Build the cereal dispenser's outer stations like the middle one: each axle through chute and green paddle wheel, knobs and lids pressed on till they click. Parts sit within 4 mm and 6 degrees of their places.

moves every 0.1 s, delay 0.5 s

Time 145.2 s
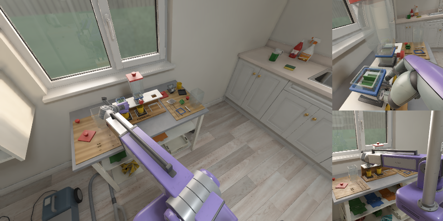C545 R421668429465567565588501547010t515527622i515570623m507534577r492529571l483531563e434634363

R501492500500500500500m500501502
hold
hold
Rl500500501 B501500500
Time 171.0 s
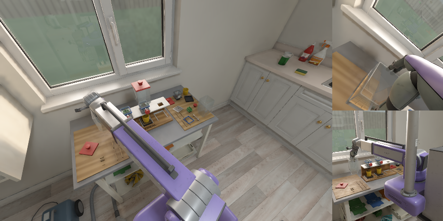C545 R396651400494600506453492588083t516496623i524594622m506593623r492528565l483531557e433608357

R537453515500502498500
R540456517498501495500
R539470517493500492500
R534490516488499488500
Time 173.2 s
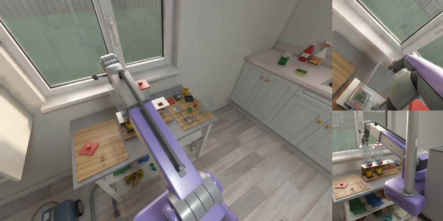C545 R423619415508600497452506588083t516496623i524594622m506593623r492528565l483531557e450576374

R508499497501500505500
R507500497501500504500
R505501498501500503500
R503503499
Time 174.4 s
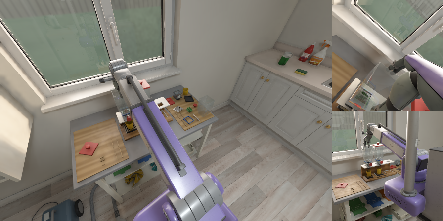C545 R427622414500600499452500588083t516496623i524594622m506593623r492528565l483531557e457580372

hold
R501499500
hold
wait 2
R501501499t501527500i499485502m500490500
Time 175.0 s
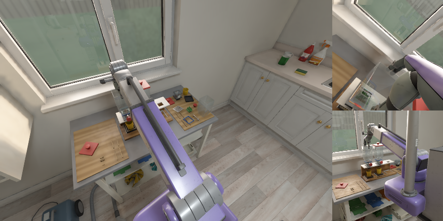C545 R427623414500600499452500588083t516496623i524594622m506593623r492529565l483531557e457581372

R501502499500500501500t500505500i500498500m500498500r500500499
Rt500499500i500501500m500501500r500500501
R501501499500500500500r499500500
Rt500499500m500501500r500500499
R501501499500500500500i500499500r500500499
Rt500500501i500502499m500504500
R501499500t500498500i500505498m500509500r500500503l500500502
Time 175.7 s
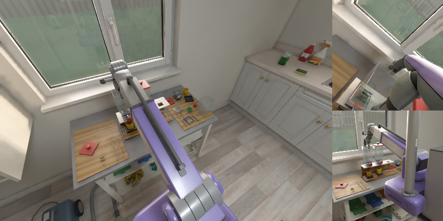C545 R427623414499600499452500588085t515496622i524596621m506595623r492529564l483531557e457581372

R501491500t500497500i499507498l500500509
R501482500i499506498r499502509l500500507
R501477499i500502500l500501509
R501478500r499500505l500501506
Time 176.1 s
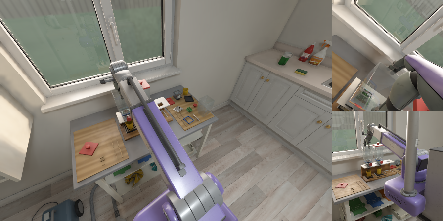C545 R427624414499600499452500588088t515493622i524598621m506596623r492529565l483531557e457581371

R501487500r500501503l500501505
R501494500r500501503
hold
Rl500501502
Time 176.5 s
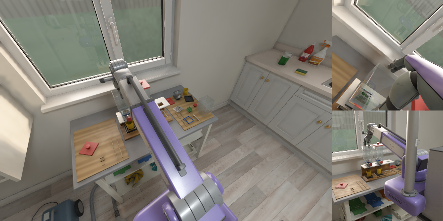C545 R427621414499600499452500588093t515491622i524605619m506604623r492529570l483531563e457579372

Rl500501502
R493498495500495499500t500503500i500497501m500497500
R478494486500486498500t500507500i500493502m500494500
R463496477500476496500t500510500i500491503m500491500
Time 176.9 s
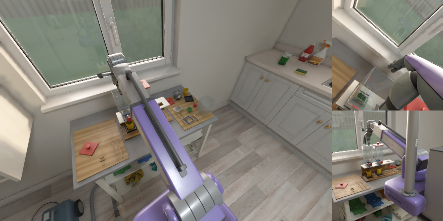C545 R427615414499600499452500588093t515490622i524604619m506604623r491531577l482531569e457574372

R454503470499468496500t500510500i500491503m500489500
R453516468499464496500t500510500i500493502m500489500
R457527469499465497500t500510500i500492502m500489500
R461538470500467498500t500510500i500491501m500489500
R466544473499470499500t500508500i500489501m500494500
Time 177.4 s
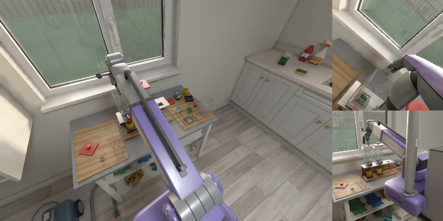C545 R424615412500600499445501584093t515493622i524601620m506602623r491531578l482532570e455573371

R469548475499473500500t500506500i500491500m500495500
R472550477499476501500t500505500i500498500m500496500
R473551477499479502500t500498500i500500499
R475552478498481502500t500499500i500499500
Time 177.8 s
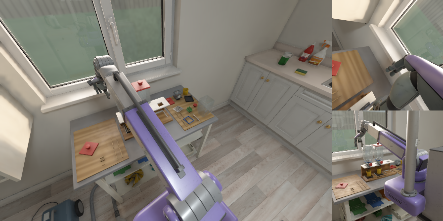C545 R406620400507600501415505552069t515506622i524591623m506589623r491531578l482532570e443576370

R474552478498482502500t500500499i500502500
R475553479498483502500t500511498i499496500m500495498r500499498l501500499
R474552480499485502500t500501500i500499500m500500499r500500499l500500501
R474552480499486502500t500504500i500499500m500498500l500500501
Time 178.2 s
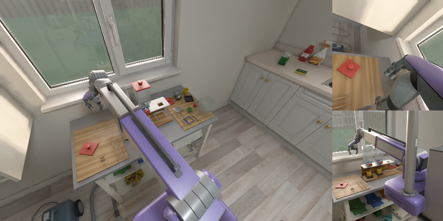C545 R392640390507600503401507514050t515515623i524581623m506580623r491531578l482532570e432595370

R474551481499486502500t500497501i501500500m500503501
R474552481498487502500t500498500i500500499
R473552481499488502500i500499500
R473550482499489503500
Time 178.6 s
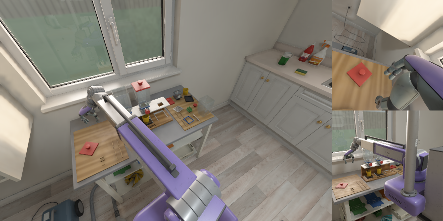C545 R383658382505600502400505493049t515516622i524581623m506578623r491531578l482532570e426609369

R478544486499491503500
R487536491
R495524495500498501500
hold
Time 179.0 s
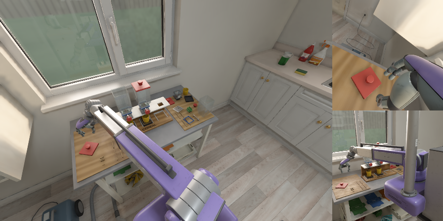C545 R377680374503600501403503474047t515517622i524579623m506578623r491532578l482532570e420627368

Ri500501500
R501498500
hold
hold
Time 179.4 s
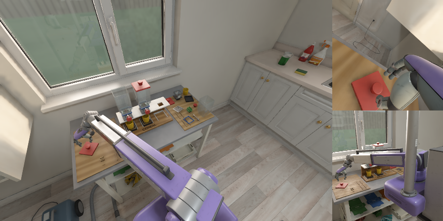C545 R367698368500600500407500463048t515516622i524579623m506579623r491532578l482532570e411644367

hold
R501508501
R501518501
R501522501
R502518500
R502510500
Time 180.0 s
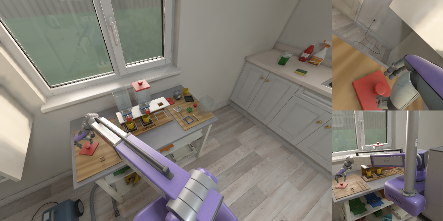C545 R367701368500600500407500462048t515516622i524579623m506579623r491532578l482532570e411646366

hold
hold
hold
Rt500503500i500497500m500496500
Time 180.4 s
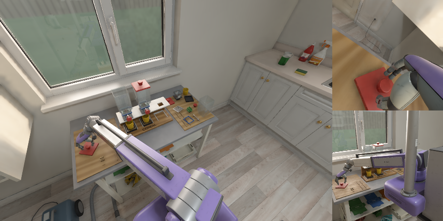C545 R367708368500600500407500462048t515516622i524579623m506579623r491532578l482532570e411651367

Rt500504500i500496500m500494500
Rt500504500i500496500
Ri500494500m500494500
Rt500502500i500493500m500494500
Rt500503500i500493500m500494500
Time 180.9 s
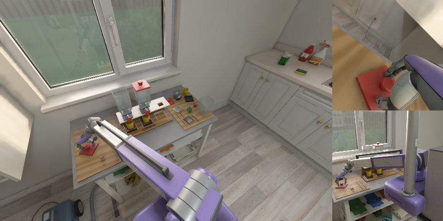C545 R367710368500600500407500462048t515516622i524579623m506579623r491532578l482532570e411654367

Rt500504500i500493500m500494500
Rt500504500i500493500m500494500
Rt500505500i500493499m500494500
Rt500505500i500493499m500494500
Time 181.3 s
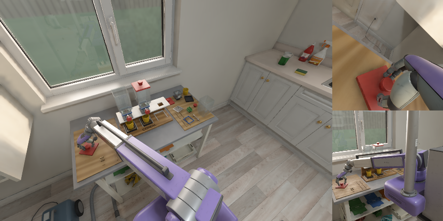C545 R367710368500600500407500462038t515520622i524573623m506572623r491532578l482532570e411654367

Rt499500500i500499500m500494500
Rt500503499i499500500m500498499
Rt501510497i499497499m500497498r500499498l501500499
Rt501514496i499495499m500496497r500499496l502499496
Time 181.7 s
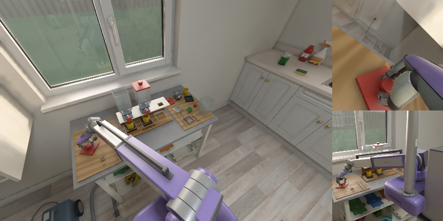C545 R367710368500600500407500462025t515524622i524564623m506563623r491532578l482532570e411654367

Rt501512497
Ri499495499m500494498r500499496l502499496
Ri499494499r500499496l502499496
Rr500499496l501499496
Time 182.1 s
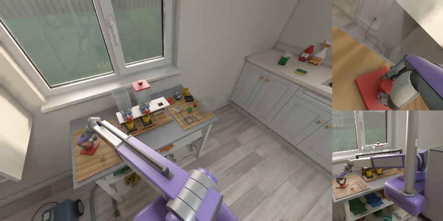C545 R367710368500600500407500462023t515524622i524563623m506561624r491532578l482532570e411654367

Rr500499496l501499496
R501496500i499495499r500499496l501500497
R501486500r500499496l501500497
R502474500500501500500
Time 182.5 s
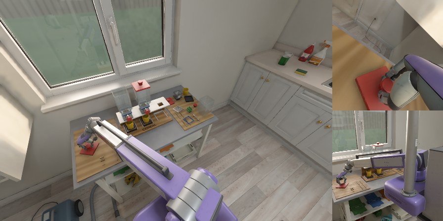C545 R367710368500600500407500462021t515526622i524563623m507561623r492530574l483531565e411654367

R505460499500506497500m499495498r500499496l500501498
R509450499500512495500
R512444500501518494500t501512497r500500496l500501499
R514442502502521494500t501514497i499494499m500494498l500501499
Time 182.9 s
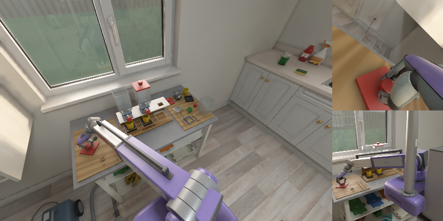C545 R367708368500600500407500462021t515526622i524562623m507561623r492529570l484530560e411652367

R515442504502523494500t501515496i499493498m500493497r500500497
R515442507502524495500t501516496r500500497
R516442509502526497500
R517442511502527498500r500501498
